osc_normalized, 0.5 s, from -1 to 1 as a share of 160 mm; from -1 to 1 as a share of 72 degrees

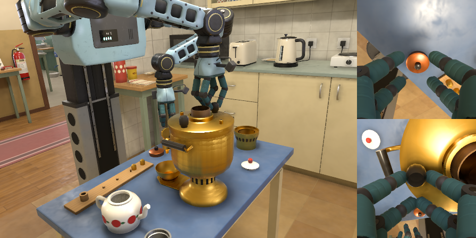R 482 18 255, 0 0 -100, -18 -98 0, 19, tips 18 -18 130, 19 18 130, -19 6 127, -19 -7 127. L 232 97 131, 0 0 -100, 77 -64 0, 28, tips 19 22 131, 19 -22 131, -19 -22 131, -19 22 131. Base. Camera 910 -619 476, -62 72 -33, 77 64 -6

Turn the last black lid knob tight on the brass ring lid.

[0.031, 0.061, -0.001, 0.000, 0.003, -0.461, 0.94, 0.000, 0.017, -0.003, 0.000, -0.017, -0.008, 0.000, -0.012, -0.002, 0.000, 0.011, 0.000, 0.000, 0.000, 0.000, 0.000, 0.000, 0.000, 0.51, 0.000, 0.000, 0.000, 0.000, 0.000, 0.000, 0.000, 0.000, 0.000, 0.000, 0.000, 0.000, 0.000, 0.000, 0.000]
